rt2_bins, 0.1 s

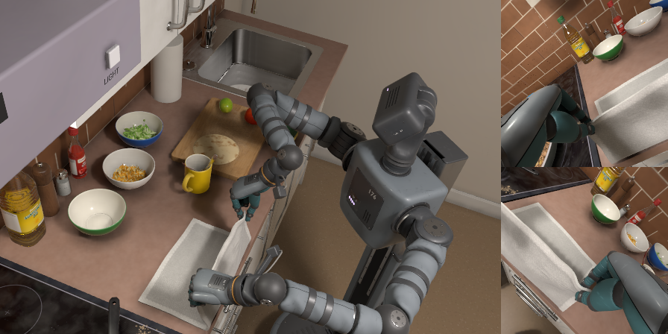R 401 -105 115, -5 10 -99, 86 -50 -10, 0, tips 15 39 125, 16 53 126, 6 45 63, -10 43 56, -22 42 51. L 592 83 116, 13 -22 -97, -70 67 -25, 0, tips 16 -38 126, 16 -53 126, 6 -45 63, -10 -43 56, -22 -42 51. Camera 868 664 1116, -38 -63 -68, -90 41 12

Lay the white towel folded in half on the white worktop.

0 136 118 124 127 124 123 255 128 128 128 128 128 128 128 128 128 128 128 128 128 128 128 137 118 125 129 125 128 255 128 128 128 128 128 128 128 128 128 128 128 128 128 128 128
